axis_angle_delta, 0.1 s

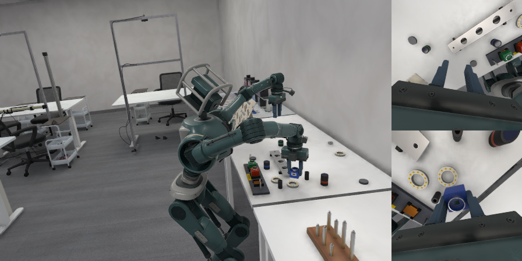R 468 -65 91, 1 1 -100, 96 -28 1, 39. L 378 310 262, -1 0 -100, -50 -87 0, 35. Base. Camera 439 -1316 747, -31 89 -32, 95 29 -11

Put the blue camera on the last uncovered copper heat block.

right position: -5.0 0.1 0.2; rotation: 0.00 0.03 -1.00 16.5; gripper: 0.0
left position: 0.0 0.0 0.0
